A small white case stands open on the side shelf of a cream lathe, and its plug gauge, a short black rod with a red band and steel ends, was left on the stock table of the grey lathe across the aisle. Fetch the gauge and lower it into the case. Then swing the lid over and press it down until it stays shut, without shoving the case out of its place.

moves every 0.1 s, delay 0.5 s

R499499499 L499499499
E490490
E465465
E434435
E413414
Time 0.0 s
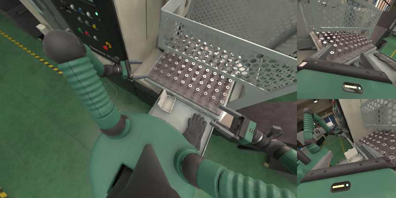C569 R587626279424517563566517574110e596555207 L494642360592528527527503404110e443553308 E527569

E411413
L500498499 E432433
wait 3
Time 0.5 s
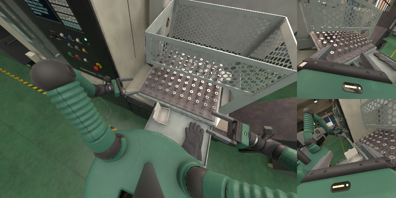C556 R575629293412517544547517587110e600558226 L466646351583528547549502413110e428557289 E514556

hold
hold
hold
hold
B499503502
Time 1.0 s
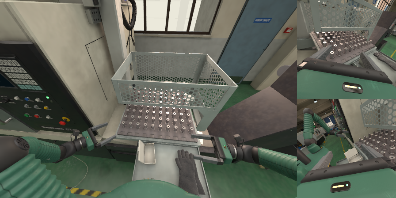C543 R559634306404517522525517595110e599563246 L439650337570528566568502427110e417561267 E500542

B495511509
B489523519
B484534528
B479543535
B476550541
B474553544
B473553545
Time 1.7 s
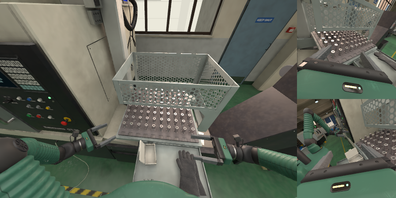C543 R557635305404516522525517595110e594562245 L437650336570529566568503427110e413561265 E500542

B474551544
R505499498 B476547540
B480540534
B485532526
B490521517
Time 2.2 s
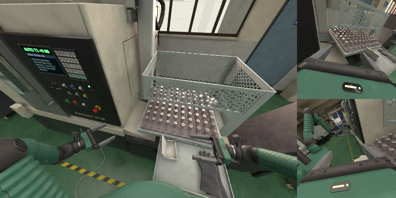C543 R558634305404518522525517595110e599562246 L438650336570528566568502427110e417561266 E500542

B496509508
B500503505
B501505509
B501509515
B501514522
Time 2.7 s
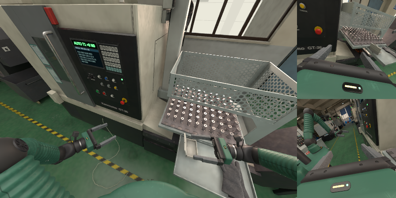C542 R560633306404518522525517595110e603563247 L441650337570528566568502427110e421561267 E500542

B501519530
B502522537
B502525543
B502528548
B502531554
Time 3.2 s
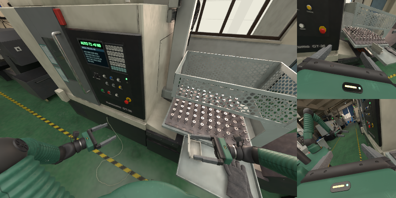C542 R558634306404516522525517595110e596563247 L438650336570529566568503427110e414561267 E500542

B501534559
B501537564
B502540568
B502542572
B501544575
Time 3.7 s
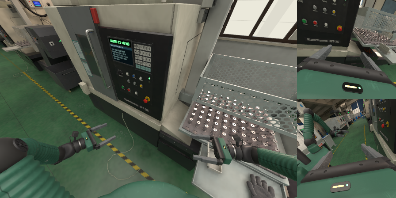C542 R558634306404517522525517595110e598563246 L438650336570528566568503427110e416561266 E500542

B501545577
B502547579
B502547581
B501548582
B501548582
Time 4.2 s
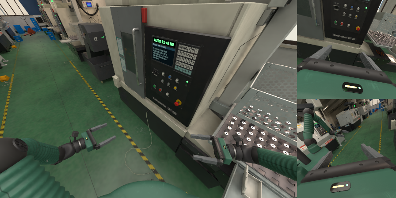C543 R558634306404517522525517595110e598563246 L438650336570529566568502427110e416561266 E500542

B501547581
B501546579
B501546578
B502545576
B502543573
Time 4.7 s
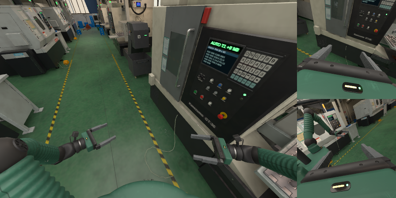C543 R558634306404517522525517595110e598563246 L439650336570529566568502427110e417561266 E500542

B501540569
B501538565
B502536561
B502533556
B501529551
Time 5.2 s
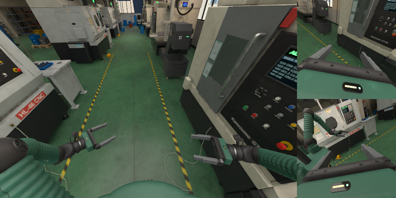C543 R559634306404517522525517595110e599563246 L439650336570528566568502427110e418561266 E500542

B501526545
B502523539
B502519532
B501515525
B501511519
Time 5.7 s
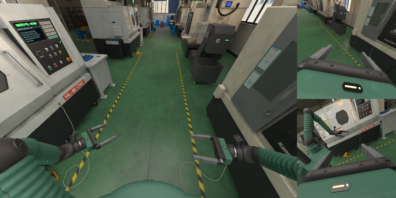C543 R559634306404517522525517595110e600563246 L439650336570528566568502427110e418561266 E500542

B500507512
B500503505
hold
hold
hold
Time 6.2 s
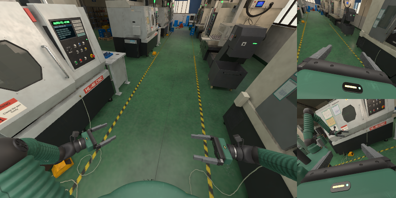C542 R559634306404517522525517595110e601563246 L440650336570528566568502427110e419561267 E500542

hold
hold
hold
B501500500
B504499501
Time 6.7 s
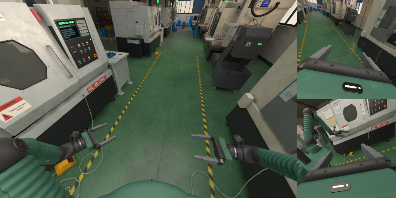C542 R559634306404517522525517595110e599563246 L439650336570528566568502427110e417561267 E500542

B508497502
B511496502
B514496502
B517495503
B520494504
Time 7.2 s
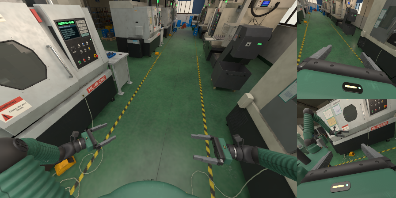C542 R559634306404517522525517595110e599563247 L439650337570528566568503427110e417561267 E500542

B524493505
B527492505
B529492505
B532491506
B536490507
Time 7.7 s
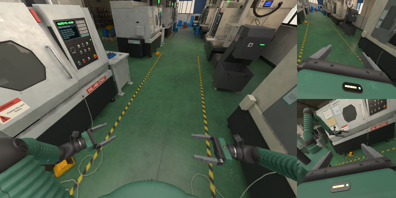C542 R559634306404517522525517595110e599563247 L439650337570528566568502427110e417561267 E500542

B539489508
B541488508
B543487508
B546487508
B548486509
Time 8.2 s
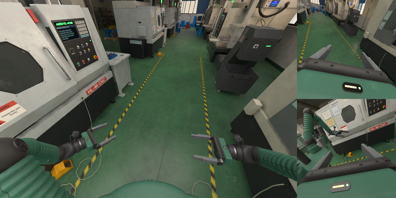C542 R559634306404517522525517595110e599563247 L439650337570528566568503427110e417561267 E500542

B551486510
B553485510
B555484510
B557484511
B559484512
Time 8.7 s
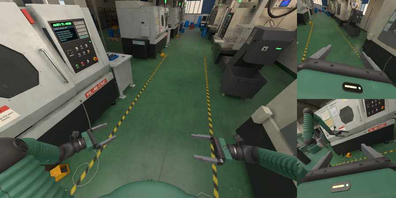C542 R559634306404517522525517595110e599563247 L439650337570528566568503427110e417561267 E500542

B561483512
B563482512
B564481512
B565481512
B567481512
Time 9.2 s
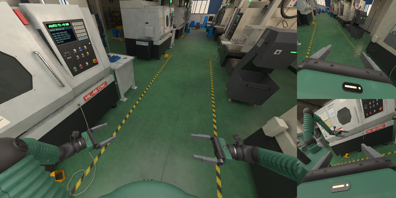C542 R559634306404517522525517595110e599563247 L439650337570528566568503427110e417561267 E500542

B568481513
B569481513
B570481513
B570480513
B571480514
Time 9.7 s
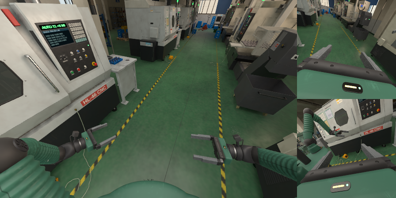C542 R559634306404517522525517595110e599563247 L439650337570528566568503427110e417561267 E500542

B571480514
B571480513
B572480513
B572480514
B571480514
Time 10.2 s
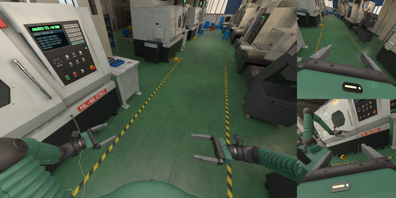C542 R559634306404517522525517595110e599563247 L439650337570528566568502427110e417561267 E500542

B571480513
B570480513
B569480513
B569481513
B568481513
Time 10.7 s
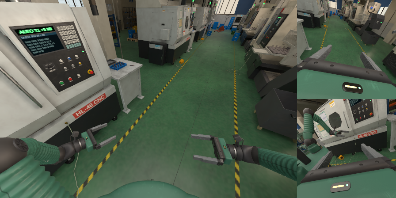C542 R559634306404517522525517595110e599563246 L439650336570528566568502427110e417561266 E500542

B567481513
B566482513
B564482512
B562482511
B561483511
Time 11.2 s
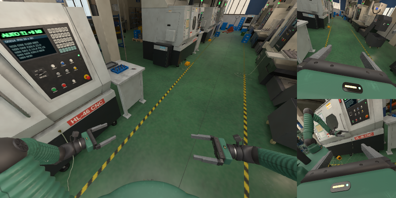C542 R559634306404517522525517595110e598563246 L439650336570528566568503427110e417561266 E500542

B560483512
B558483511
B555484510
B553485510
B551486510
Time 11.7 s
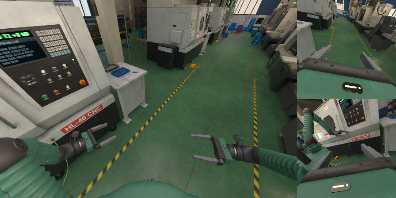C542 R559634306404517522525517595110e598563246 L439650336570528566568503427110e417561266 E500542

B549486509
B547487509
B544488509
B541488508
B538489507
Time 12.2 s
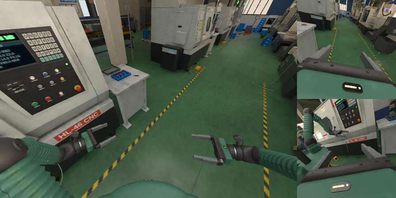C542 R559634306404517522525517595110e598563246 L439650336570528566568503427110e417561266 E500542

B535490507
B533490506
B530491505
B527493505
B524493505
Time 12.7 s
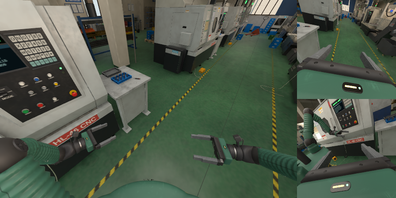C543 R559634306404517522525517595110e598563246 L439650336570528566568502427110e417561266 E500542

B521494504
B517495503
B514496503
B511496502
B508498501
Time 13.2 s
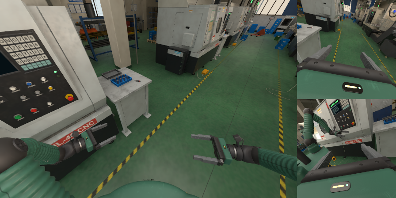C543 R559634306404517522525517595110e598563246 L439650336570528566568502427110e417561266 E500542

B505499501
hold
B502498502
B505495504
B508491507
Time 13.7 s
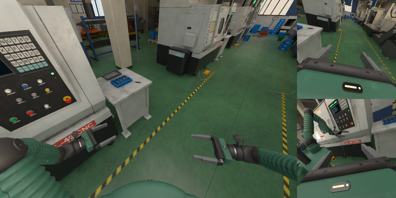C543 R559634306404517522525517595110e598563246 L439650336570528566568503427110e417561266 E500542

B510488510
B513485512
B517481515
B520478518
B523476520
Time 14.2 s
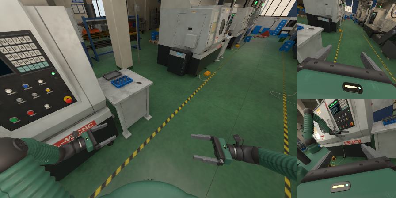C542 R559634306404517522525517595110e599563246 L439650337570528566568502427110e418561267 E500542

B526473522
B529470525
B531467528
B533465530
B536462531
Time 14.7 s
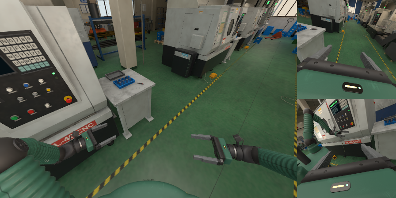C542 R559634306404517522525517595110e599563247 L439650337570528566568502427110e418561267 E500542

B538460533
B540458535
B542456536
B544454538
B545453540
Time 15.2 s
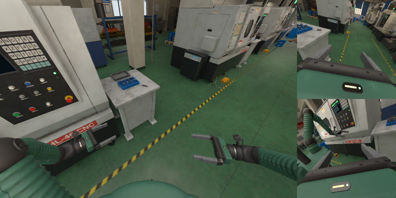C542 R559634306404517522525517595110e599563247 L439650337570528566568502427110e418561267 E500542

B547452541
B548451541
B549450542
B550449543
B551448544
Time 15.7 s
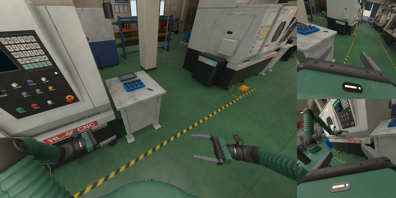C542 R559634306404517522525517595110e599563247 L439650337570528566568502427110e417561267 E500542

B551448544
B551448544
B551448544
B550448544
B550448544
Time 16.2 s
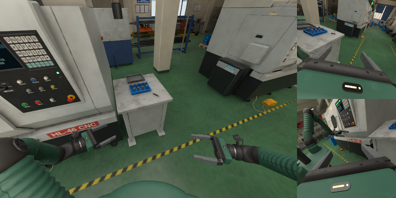C542 R559634306404517522525517595110e599563247 L439650337570528566568503427110e417561267 E500542

B550449543
B549450542
B547451541
B546452540
B545454539
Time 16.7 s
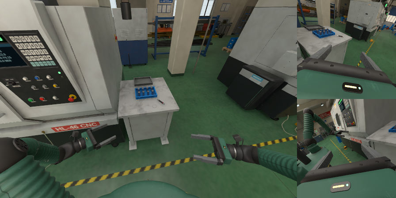C542 R559634306404517522525517595110e598563247 L439650337570528566568503427110e417561267 E500542

B543455538
B541457536
B540459534
B538461532
B535463531
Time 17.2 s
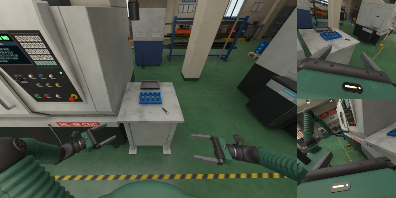C542 R558634306404517522525517595110e598563247 L439650336570528566568503427110e416561267 E500542

B532466529
B530468526
B527471524
B524474522
B522477519
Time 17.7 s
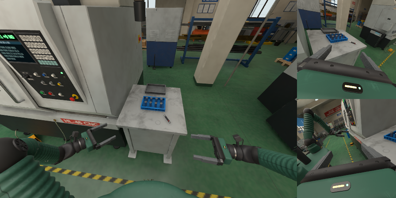C543 R558634306404517522525517595110e598563246 L439650336570528566568503427110e416561266 E500542

B519480517
B516483514
B513486511
B510489509
B507492506
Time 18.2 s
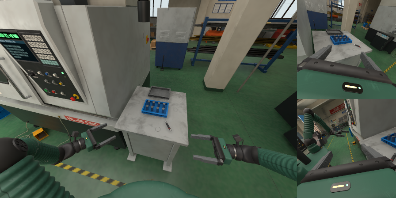C542 R558634306404517522525517595110e598563246 L438650336570528566568503427110e416561266 E500542

B503496503
hold
hold
hold
hold
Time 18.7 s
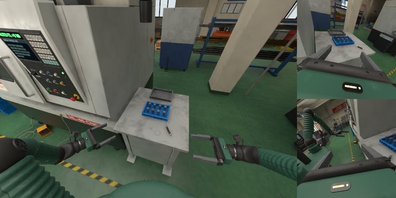C543 R558634306404517522525517595110e598563246 L438650336570528566568503427110e416561266 E500542

hold
hold
hold
hold
R498504504498502498497
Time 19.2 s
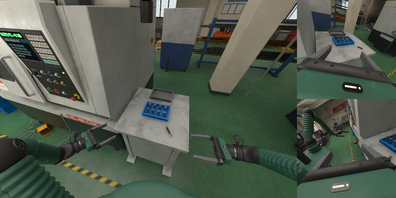C542 R559634306404517522525517595110e599563247 L439650336570528566568502427110e417561267 E500542

R497510511496505495492
R495516519494508492500
R494520523493510489494
R494522526492511488500
R495522526492511488494
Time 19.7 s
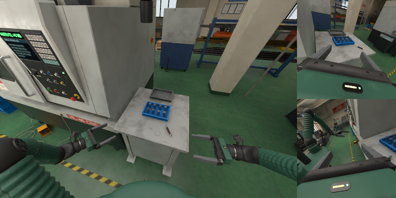C542 R558635308405519524527518594102e599563247 L439650336570528566568503427110e417561267 E500542

R495523526492511487500
R495523525491512487495
R495523525491512488500
R496522525492512488494
R496522525492512487500
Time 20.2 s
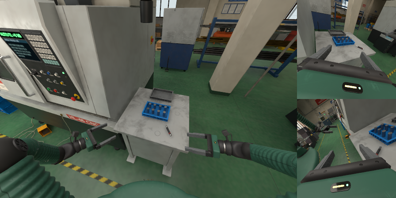C542 R556646319414538535545523586090e593559251 L439650336570528566568502427110e417561267 E500542

R496522524492512487494
R496522524492511487500
R496522524492511487495
R497522525492512487500
R497522524491512488494
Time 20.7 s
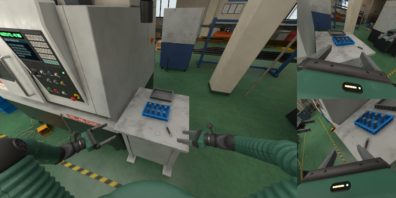C542 R553659333433561542566523571079e585556257 L439650336570528566568502427110e417561267 E500542

R497521524491512488500
R497520524492512487494
R496521523492511487500
R496520523492511487497
R497516520494510489500
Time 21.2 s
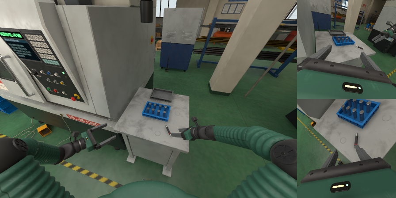C542 R551671346457580542583517553062e578557267 L439650336570528566568502427110e417561266 E500542

R498512515496508491500
R499507509497505494500
R500503504498503496500
hold
hold
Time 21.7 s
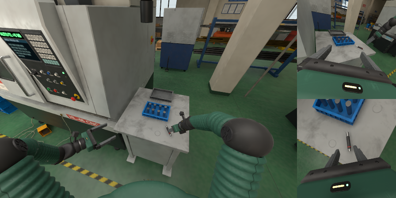C543 R549683359483592535594505534053e558561283 L439650336570528566568502427110e418561266 E500542

hold
hold
hold
R502498499
hold
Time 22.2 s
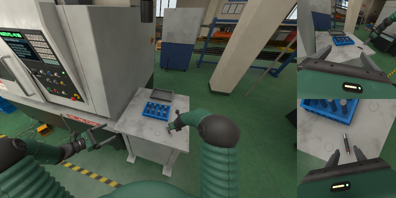C542 R548685361490594533596500529053e550563286 L439650336570528566568502427110e418561266 E500542

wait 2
R500507501500500500483
R499517505
R498528509
R497535512
R497534511501499500500
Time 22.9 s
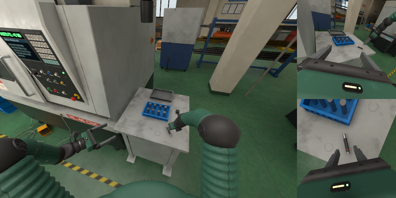C542 R549685361490594533596500529053e550563286 L439650336570528566568502427110e418561266 E500542

R498528509
R498518506
R499510503
R500504501
hold
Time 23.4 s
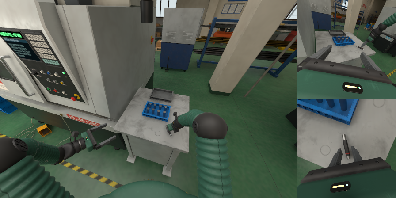C543 R547700366490594532596500529036e551574296 L439650336570528566568502427110e418561266 E500542

hold
R501499499500500500464
hold
hold
hold
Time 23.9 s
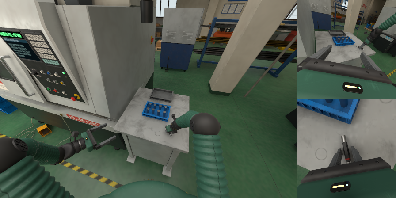C542 R547706369490594533596500530036e552578300 L439650336570528566568502427110e418561266 E500542

hold
hold
R501489499
R501477498
R501462497
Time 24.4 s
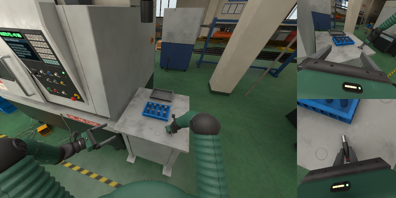C542 R547706369490594533596500530019e552578300 L439650336570528566568502427110e418561266 E500542

R501452496
R499449492
R498451486e494473470
R496455475499498500500
R493460464497496500500
R490467455497495499500
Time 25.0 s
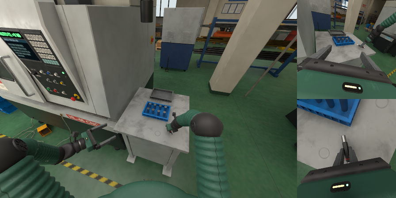C543 R547695368490594533596500530019e549570292 L439650336570528566568502427110e418561266 E500542

R489474451497495499500
R491481458497496499500
R494487469497497500500
R497493483498498500500
hold
